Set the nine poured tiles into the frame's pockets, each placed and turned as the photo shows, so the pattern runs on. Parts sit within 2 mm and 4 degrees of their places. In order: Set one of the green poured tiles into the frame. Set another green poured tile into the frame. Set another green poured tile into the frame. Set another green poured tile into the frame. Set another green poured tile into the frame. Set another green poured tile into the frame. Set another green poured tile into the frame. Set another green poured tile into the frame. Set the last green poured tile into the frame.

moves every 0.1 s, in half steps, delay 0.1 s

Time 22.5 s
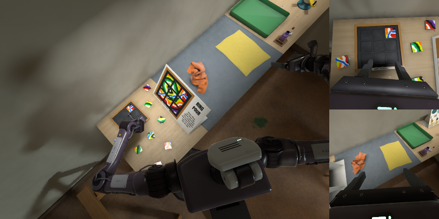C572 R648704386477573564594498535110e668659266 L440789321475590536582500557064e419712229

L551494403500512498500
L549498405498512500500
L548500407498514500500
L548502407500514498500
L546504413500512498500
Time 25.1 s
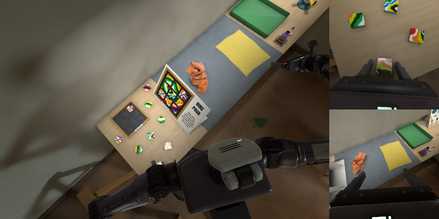C572 R648704386477573564594498535110e668659266 L475808254486590541595501530064e424706205

hold
hold
L498498498500500498478
L498500498
hold
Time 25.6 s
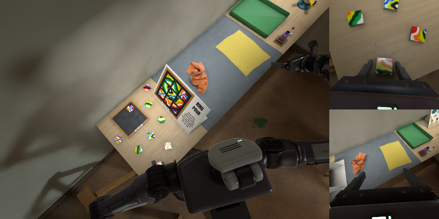C572 R648704386477573564594498535110e668659267 L475809254487590541595500530064e424705205

hold
hold
hold
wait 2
L498488500
L496474506500502500500
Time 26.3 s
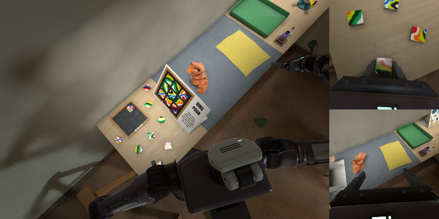C572 R648704386477573564594498535110e668659266 L475808255487590541595500530047e423705206

L488458523500508502500
L479448545502516502500
L469448566502524500500
L465454580502530500500
L462464588502532502500
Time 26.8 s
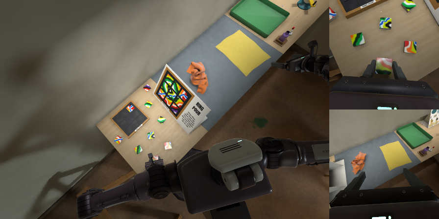C572 R648704386477573564594498535110e668659267 L469796269493589544599501513047e415687217

L460470589502532502500
L458476587502532500500
L458480587502532500500
L458484589502532502500
L456488591502532502500
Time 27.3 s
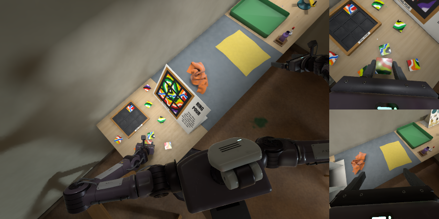C572 R648704386477573564594498535110e668659266 L458790295505588546598503482047e413675223

L456492591502532500500
L456496591502532500500
L458500591502532502500
L458504589502532502500
L458508589502530500500
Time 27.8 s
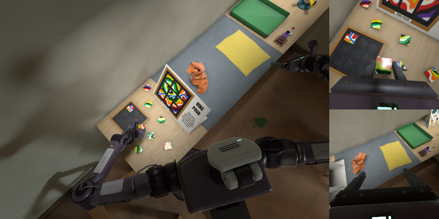C572 R648704386477573564594498535110e668659266 L445789321519588544588505453047e415697223

L458512589504530500500
L460520587504532500500
L462530584502530502500
L467540570502524502500
L474546554502514502500
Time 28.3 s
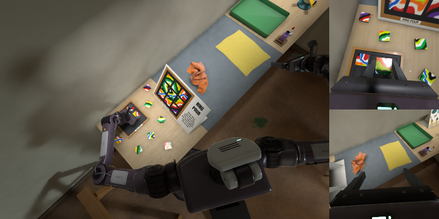C572 R648704387477573564594498535110e668659266 L435797344531587539572506431047e422717245

L484540529502506500500
L491528507
L494514498
hold
hold
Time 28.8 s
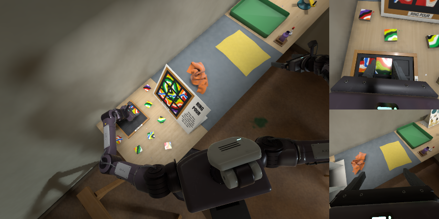C572 R648704386477573564594498535110e668659266 L433803349532586539570506429047e425720252

hold
L500506500
L500512500500498500500
L500512500
L500510498
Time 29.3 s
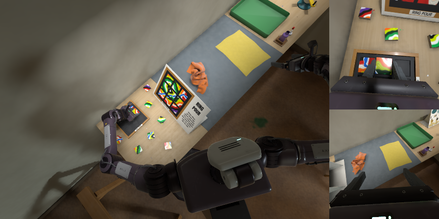C572 R648704386477573564594498535110e668659266 L433806349531586539571506429047e426721253

L498506496
L498504496
L498502496
L500502494
L501502492498500500500
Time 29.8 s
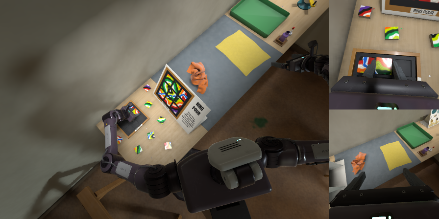C572 R648704386477573564594498535110e668659266 L433807349531586540571507430047e426721253

L501504492496500502500
L500502496492500505500
L500502498489500507510
L498500498494500504504
L500500498498500502500
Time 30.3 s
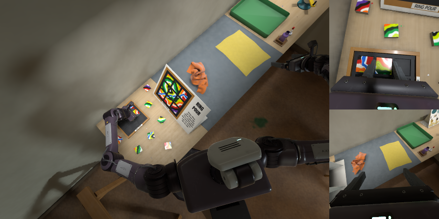C572 R648704386477573564594498535110e668659266 L433808348528590534570504429047e427720256

hold
hold
hold
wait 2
L498486500
L502472502500498498513
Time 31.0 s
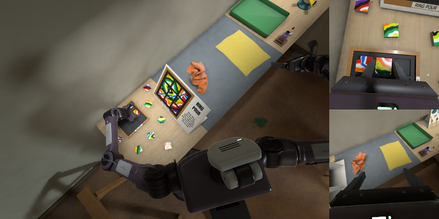C572 R648704386477573564594498535110e668659266 L433808348528590533570504429051e426720256

L519454513500496496500
L540446527502494494500
L561458546502492494500
L576480557503492492500
L576498559503492492500e539526547
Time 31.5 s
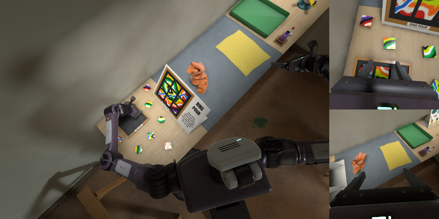C572 R648704386477573564594498535110e668659266 L443797357530588536574502433064e428721260

L565512549502494494500
L544518531502496496500
L521518515
L506510502
hold
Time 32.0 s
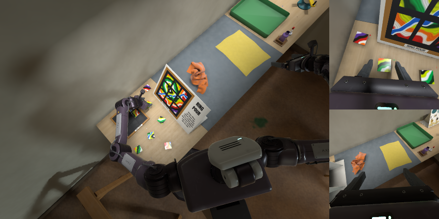C572 R648704387477573564594498535110e668659266 L456801367532587538577500436064e435725267

hold
hold
L502508498
L502516496
L502528496500502500500
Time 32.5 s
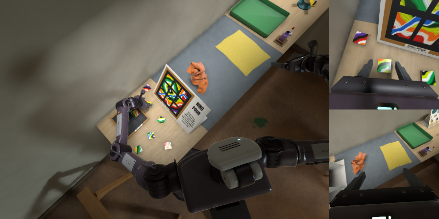C572 R648704386477573564594498535110e668659266 L456802367532587539577500436064e435725267

L500536496
L498530496500502500500
L498522496
hold
L498502498
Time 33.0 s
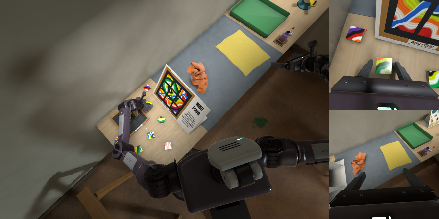C572 R648704386477573564594498535110e668659266 L456810367532587538576500435064e438727269

hold
L500500496500500500478
hold
hold
hold
hold
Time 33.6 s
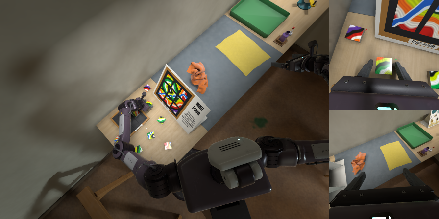C572 R648704386477573564594498535110e668659266 L456810366532587538576500435055e438727269

hold
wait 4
L496486496
L492474495500498498500
L482466493502488498500
L475464488502476500500
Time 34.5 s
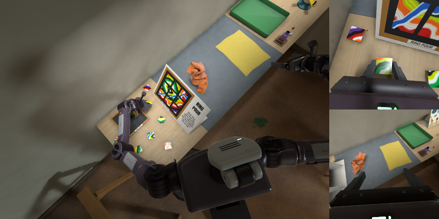C572 R648704387477573564594498535110e668659266 L455806366532586539577500436047e435726266

L465466482502468500500
L459468481502464500500
L453474479502462500500
L451478479504462500500e487502455
L449482477504464500500e491502457
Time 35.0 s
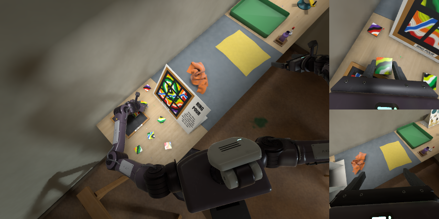C572 R648704386477573564594498535110e668659266 L445798362518586548593501464047e429726252

L450484475502464500500
L450486475502464502500
L447488476502462502500
L448490474502462502500
L448492472502464502500
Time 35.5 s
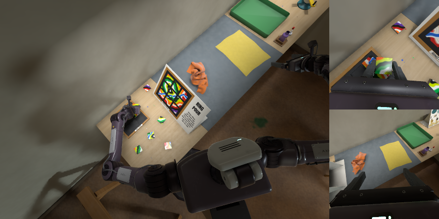C572 R648704386477573564594498535110e668659266 L431794355498585553600502499047e426724242

L448496472502464502500
L448498472502464502500
L448500472502464502500
L448500472502464502500
L448504470502462502500
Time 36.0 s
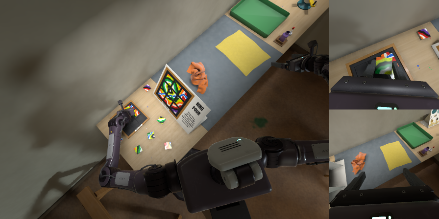C572 R648704386477573564594498535110e668659266 L417794348479584550594504533047e425722236

L448508470500462502500
L450514471500464502500
L454516473500464502500
L458524475500468502500e514520501
L465530478500474502500
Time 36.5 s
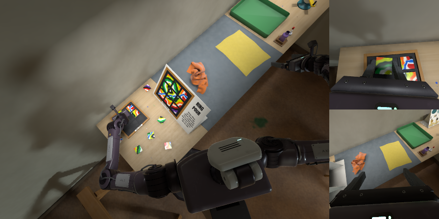C572 R648704386477573564594498535110e668659266 L403797341461583540577505564047e427725235

L479530485500486502500
L490524493
L496514496
L498504496502500500500
hold
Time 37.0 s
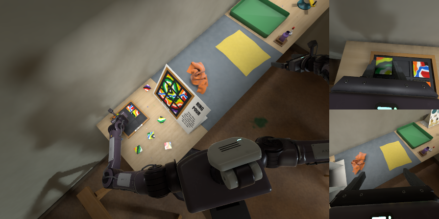C572 R648704386477573564594498535110e668659266 L399804338457583536571506570047e428726235

L500498498
hold
L500504498500500502500
L502510498
L502512496
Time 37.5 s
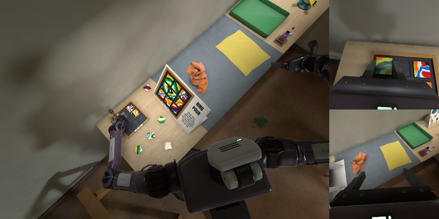C572 R648704386477573564594498535110e668659266 L399806338457583536571506570047e428727236

L500508498
L500508498
L500504498
L502502498
L504502498
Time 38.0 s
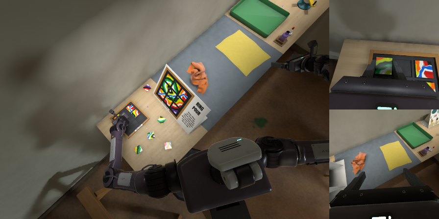C572 R648704386477573564594498535110e668659266 L399807338457582536571506570047e429727236

L504500498
L504500496500500496500
L502504496499500488500
L498506498499500484510
L500502498499500488504
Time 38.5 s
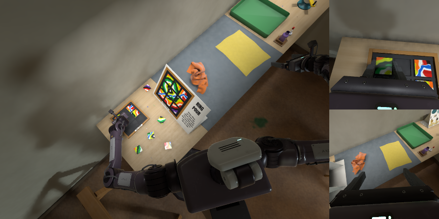C572 R648704386477573564594498535110e668659266 L400808338463586536571501570047e429728237

L500500498
hold
hold
hold
hold
hold
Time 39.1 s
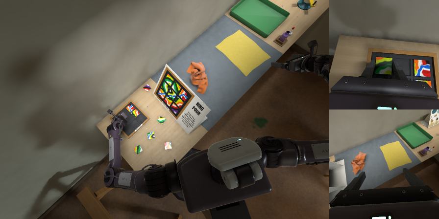C572 R648704386477573564594498535110e668659266 L400808338465586536571500570051e429728237

hold
L498486498
L498472494500500500513
L500456472500494500500
L502448448500488500500
L501454422498482498500e488476445
L503468402496480496500e488470435
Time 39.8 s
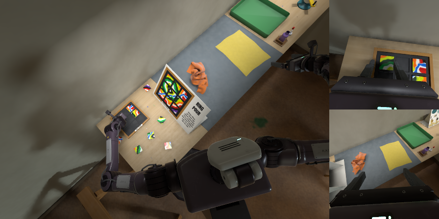C572 R648704386477573564594498535110e668659266 L400799331462586533567500574064e426723228

L501486392496480496500e487460431
L501500390498478498500e489454433
L503512400498480498500e494456443
L502518416498484498500
L502522444498490498500
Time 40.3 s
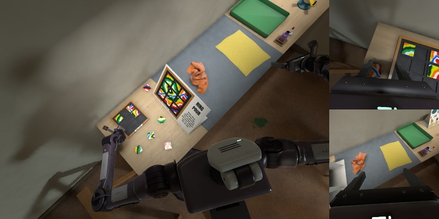C572 R648704386477573564594498535110e668659266 L401797303460588525552500586064e423710211

L500520470
L499512488
hold
L500500496
hold
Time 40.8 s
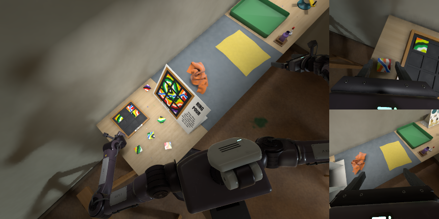C572 R648704386477573564594498535110e668659266 L401801298460589523549500587064e424709209

hold
L500506498
L500516500
L500528500500502500500
L500534500
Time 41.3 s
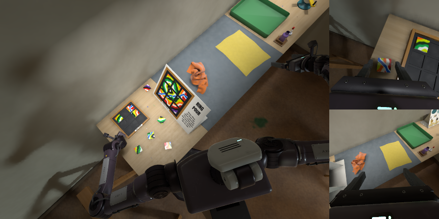C572 R648704386477573564594498535110e668659266 L401803298460589523549500587064e424711210

L500532498
L500522498
L502510496
hold
hold
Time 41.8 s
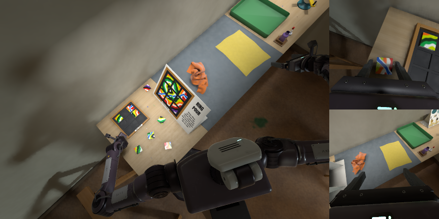C572 R648704386477573564594498535110e668659266 L401810298460589523550500587064e425713210

L500500498500500500478
hold
hold
hold
hold
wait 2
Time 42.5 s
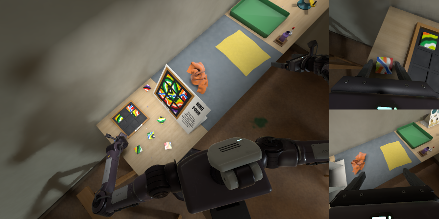C572 R648704386477573564594498535110e668659266 L402810298460589523550500587049e425713211

hold
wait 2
L504490502500504498500
L511480511500508496500
L522476524500516494500
L536476535500526494500
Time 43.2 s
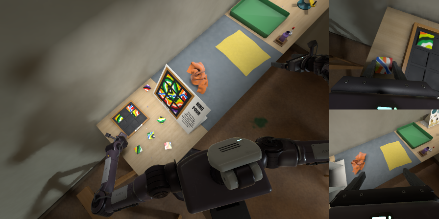C572 R648704386477573564594498535110e668659266 L403807300463589525554499584047e424712211

L543480539501532492500
L547482541503534490500
L547486539503536490500
L546486537501536492500
L542488535502536494500e501514516
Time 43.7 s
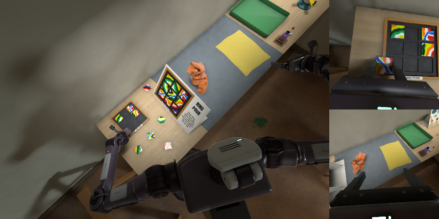C572 R648704386477573564594498535110e668659266 L415803311479591535577494563047e422712215

L542490533502538494500
L538490529502538494500
L534490524502536496500
L531492520502536496500
L529494518504536496500
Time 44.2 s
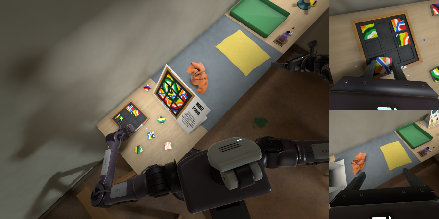C572 R648704386477573564594498535110e668659266 L426800320497591540594489532047e422714220

L523494516504536498500
L519492511504536498500
L515492509504538498500
L514494507504538498500
L508496503504536500500
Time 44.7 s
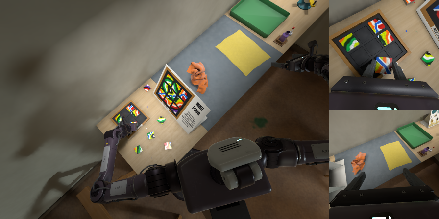C572 R648704386477573564594498535110e668659266 L432799324513590542599487497047e421713223

L502496498504536500500
L498496496504536500500
L492496493506536500500
L487498489506536500500
L481500487506536500500
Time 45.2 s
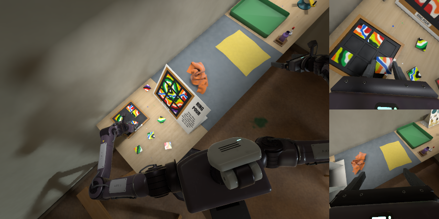C572 R648704386477573564594498535110e668659266 L432798324527588539592488463047e419712227

L477502482506536500500
L473506478508536501500
L469512478508532501500
L469516478508528499500
L479520483506520498500
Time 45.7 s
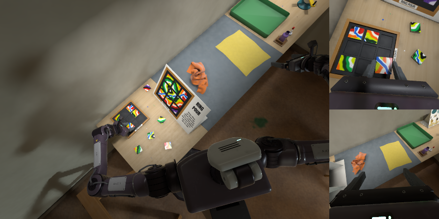C572 R648704386477573564594498535110e668659266 L424801318540585534573493432047e419711231

L489522489502510500500
L496514494500504502500
hold
hold
hold
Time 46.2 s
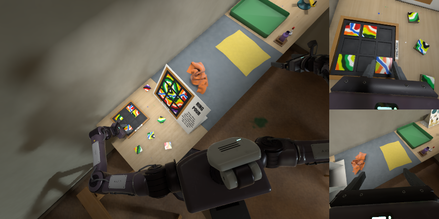C572 R648704386477573564594498535110e668659266 L422804317541585533570494429047e419712232

L502504498
L502510498502498500500
L502512498
L500510498
L500508498
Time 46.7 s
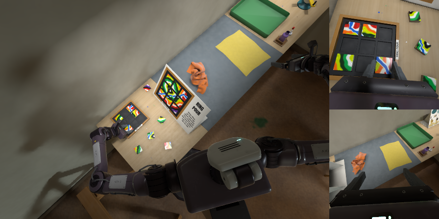C572 R648704386477573564594498535110e668659266 L423806317541585534570494429047e420713232

L500504498
L498502498
L496500498
L496502498
L496502498500500504500
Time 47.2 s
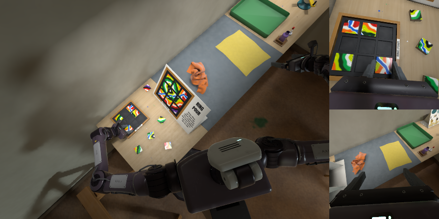C572 R648704386477573564594498535110e668659266 L422807317541585534571494429047e420714233

L498502498499500510500
L500504498501500516510
L500502498501500512504
hold
hold
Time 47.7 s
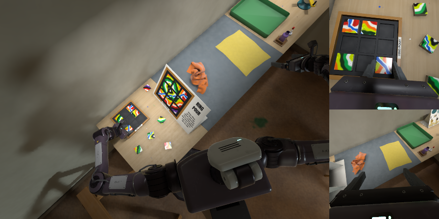C572 R648704386477573564594498535110e668659266 L422808317533588534571501429051e419712231

L500500498
hold
hold
hold
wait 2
L502486496e500500498
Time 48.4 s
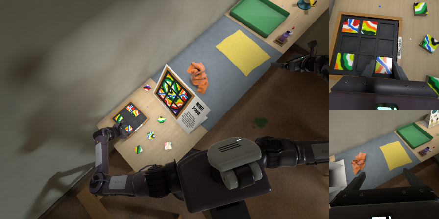C572 R648704386477573564594498535110e668659266 L422808317533588534571500429051e419713231

L506470494500502500513e497492492
L525454488500506500500
L548444477498512500500
L572446467498520502500
L591458458500524502500
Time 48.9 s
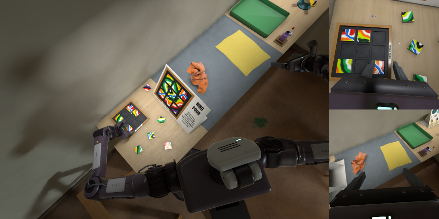C572 R648704386477573564594498535110e668659266 L432796313535589529564500423061e417704225

L601472455500526500500
L601480455498526500500
L601488455498526500500
L601494455500526500500
L601498453500526500500
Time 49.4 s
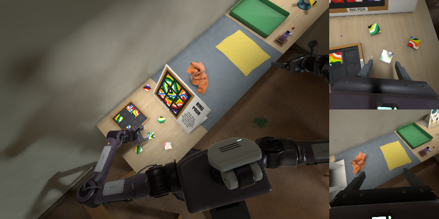C572 R648704386477573564594498535110e668659266 L460792301540589519543500410064e415698222

L601502453500526500500
L601508453500528500500
L597514454500526502500
L589522460498522502500
L577528465498516500500
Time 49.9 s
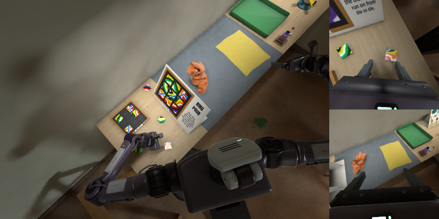C572 R648704386477573564594498535110e668659266 L487795290542590509521500402064e420711224

L550530477500508500500
L523526488
L507514492
L500504496500500498500
hold
